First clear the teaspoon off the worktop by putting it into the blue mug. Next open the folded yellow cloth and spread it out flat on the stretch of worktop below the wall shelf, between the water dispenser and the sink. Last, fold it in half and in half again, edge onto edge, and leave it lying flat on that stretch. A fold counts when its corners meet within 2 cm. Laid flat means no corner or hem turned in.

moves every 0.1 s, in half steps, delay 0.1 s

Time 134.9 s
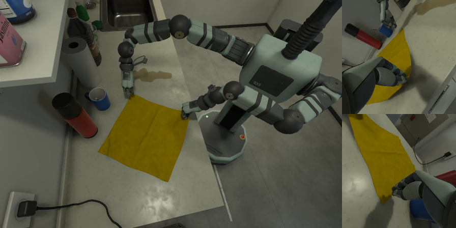C561 R462676380500600498499498400000t511535605i518542606m503542605r490542602e520607414 L533676350500600500600500498000t512469606i517458605m504460606r490462602e615626315

hold
hold
hold
hold
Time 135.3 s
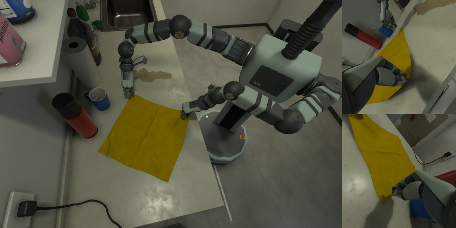C561 R462676380500600498499498400000t511535605i518542606m503542605r490542602e520607414 L533676350500600500600500498000t512469606i517458605m504460606r490462602e615626315

hold
hold
hold
hold
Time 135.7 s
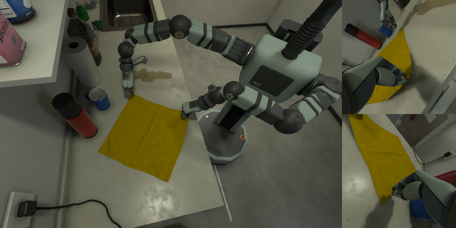C561 R462676380500600498499498400000t511535605i518542606m503542605r490542602e520607414 L533676350500600500600500498000t512469606i517458605m504460606r490462602e615626315

hold
hold
Rt502504499i500498499
hold
